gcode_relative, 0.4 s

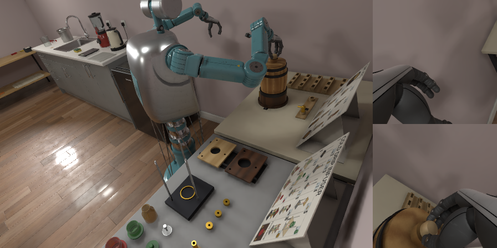R 593 -185 1057, 8 0 -100, 99 14 8, 20, tips 15 29 123, 24 65 125, 6 64 125. L 558 403 1081, 0 1 -100, -100 -3 0, 56, tips 15 -11 125, 24 -82 126, 6 -82 126. Base. Camera -217 -1110 1575, 20 78 -60, 90 -39 -21

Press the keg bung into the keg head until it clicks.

T1 G91 G1 X0.2 Y-0.8 Z-2.2 A0.0 B0.0 C0.0 S5.2
T2 G91 G1 X0.0 Y0.0 Z0.0 A0.0 B0.0 C0.0 S56.7
